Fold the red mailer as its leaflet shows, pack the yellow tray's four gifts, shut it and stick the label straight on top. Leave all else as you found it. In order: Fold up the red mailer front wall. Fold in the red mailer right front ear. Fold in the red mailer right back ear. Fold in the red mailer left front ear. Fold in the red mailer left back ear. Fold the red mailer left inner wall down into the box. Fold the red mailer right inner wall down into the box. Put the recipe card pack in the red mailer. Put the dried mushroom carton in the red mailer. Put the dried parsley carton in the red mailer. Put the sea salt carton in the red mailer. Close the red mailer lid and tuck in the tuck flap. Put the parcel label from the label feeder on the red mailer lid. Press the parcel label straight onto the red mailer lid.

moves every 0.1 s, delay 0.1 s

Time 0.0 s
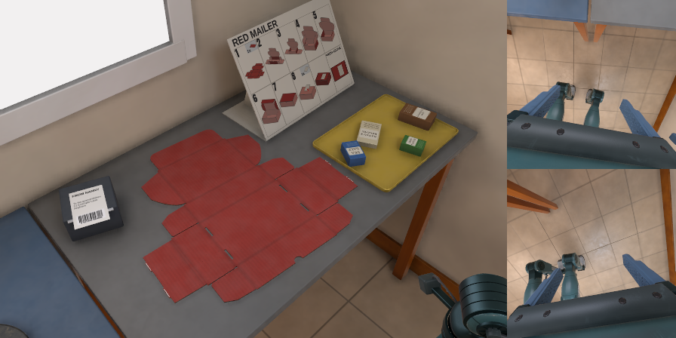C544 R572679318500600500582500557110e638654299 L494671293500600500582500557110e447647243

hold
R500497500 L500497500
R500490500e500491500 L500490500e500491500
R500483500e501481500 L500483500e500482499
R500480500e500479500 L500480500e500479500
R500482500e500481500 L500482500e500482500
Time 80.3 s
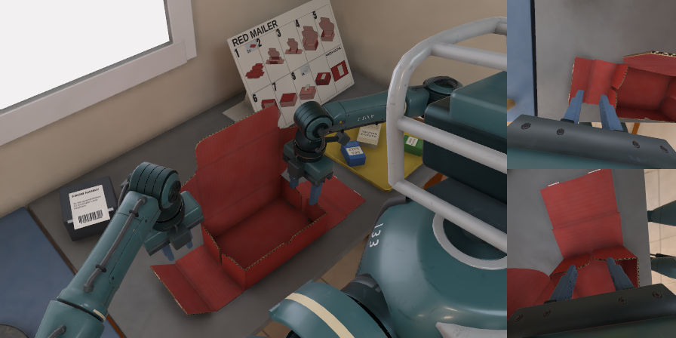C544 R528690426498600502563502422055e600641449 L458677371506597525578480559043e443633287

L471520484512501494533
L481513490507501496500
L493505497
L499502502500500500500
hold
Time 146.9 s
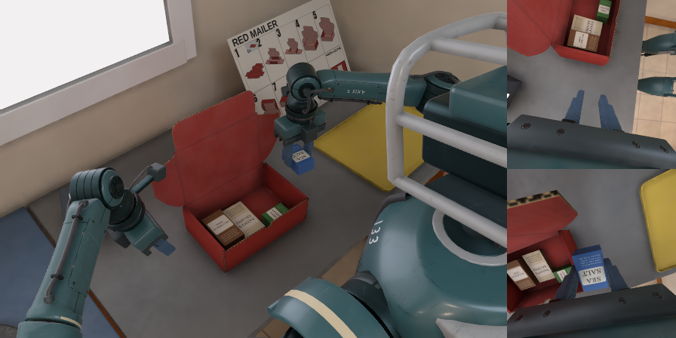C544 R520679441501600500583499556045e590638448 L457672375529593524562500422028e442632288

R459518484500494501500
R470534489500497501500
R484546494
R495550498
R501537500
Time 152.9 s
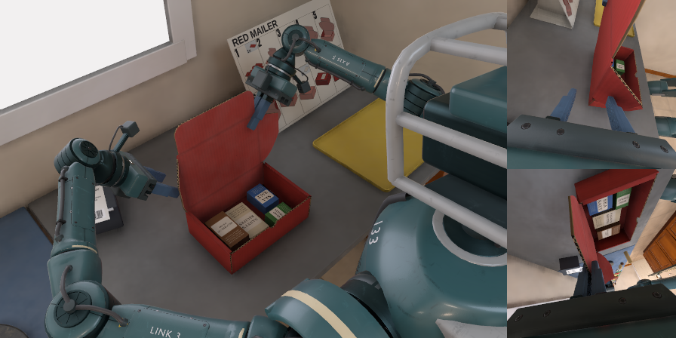C544 R496658449451571450564491424003e588641447 L458672415559571540563491423054e444639321

L522500512e502498509
L519500515500500500483
L512500513
L504500508501500500480
L499501504
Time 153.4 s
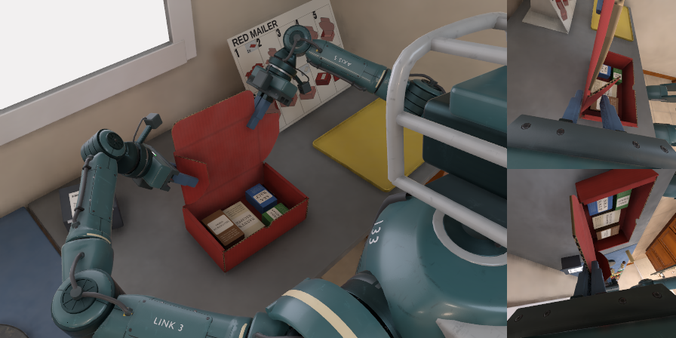C544 R496658450449570451562491422003e589641447 L464672420559571539562491422025e445638325

L498502503500500500475
L499502502
L500502501
R499502501
hold
hold
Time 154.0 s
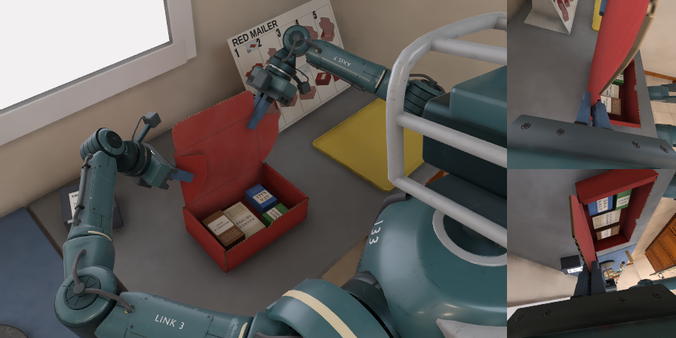C544 R496658449449570450564491423003e589641447 L463672421559571539562491422006e446639326

R500500500500500500500
hold
hold
hold
R500500500500500500514
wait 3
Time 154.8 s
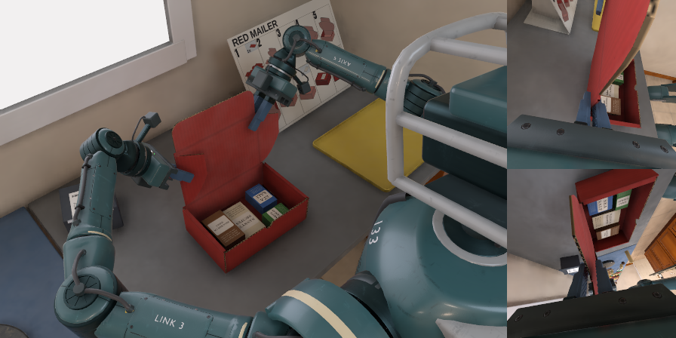C544 R496658449449570450564491423017e589641447 L463672421559571539562491422006e446639326

R503502502500501500513
R510505505
R518508508500500500519
R525512510
R529514512500499500520
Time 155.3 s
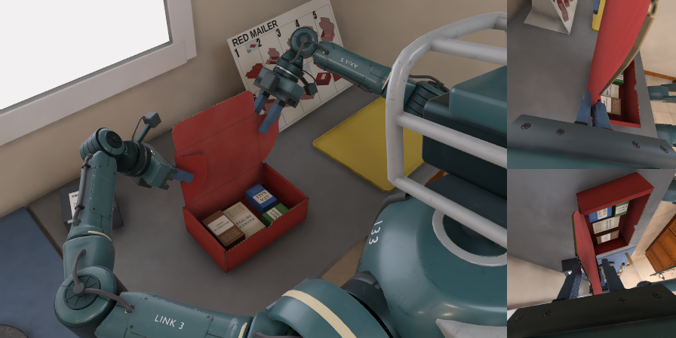C544 R505662453449570451563492423048e596644448 L463672421559571539562491422006e446639326

R530515512
R527511506500500500516
R522504491
R516498478500500500503
R510497472
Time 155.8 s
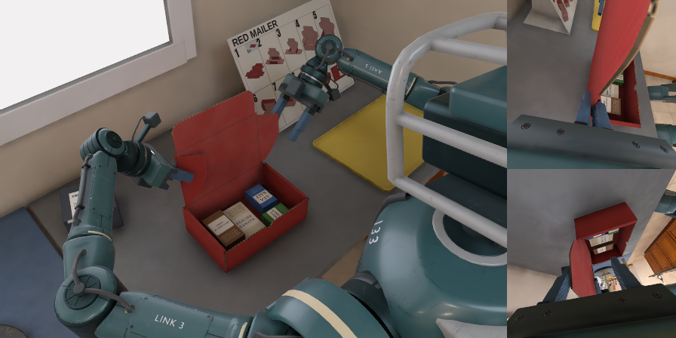C544 R517665449449571451563492423070e610647448 L464672421559571539561491422006e446639326

R503498470500499500494
R492498471
R483499475499499500482
R479500483
R482503489501498502478 L500502502503497501500
